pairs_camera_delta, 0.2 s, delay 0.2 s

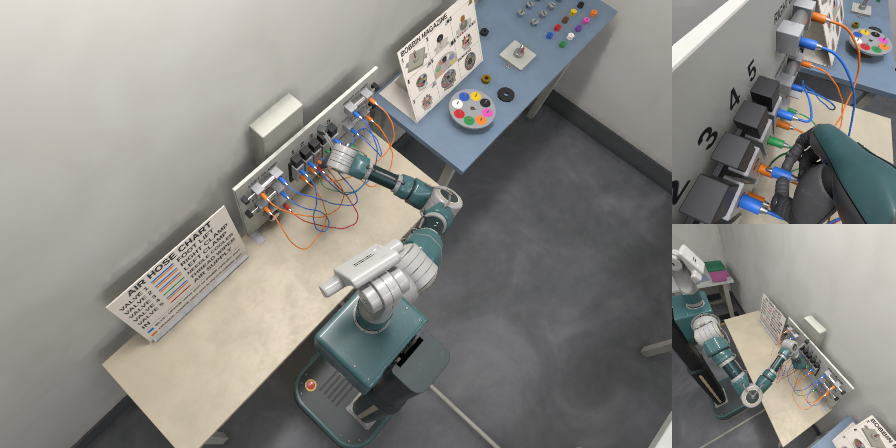R -34 -196 1696, -56 26 79, 64 -48 61, 1, tips 18 35 106, 18 57 108, 6 45 63, -10 43 55, -22 42 50. Base. Camera 1702, 4 -39 -92

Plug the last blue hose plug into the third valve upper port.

position x=-10 y=-10 z=+3 rotation rx=+0.6 ry=+0.2 rz=+1.8 grip=-1 thumb thumb_x=+1 thumb_y=+7 thumb_z=-3 index index_x=+1 index_y=-6 index_z=-3 middle middle_x=+0 middle_y=+0 middle_z=+1 ring ring_x=+0 ring_y=-1 ring_z=+0 little little_x=+0 little_y=+0 little_z=+0 | base forward=+0 left=+0 turn_left=+0.0
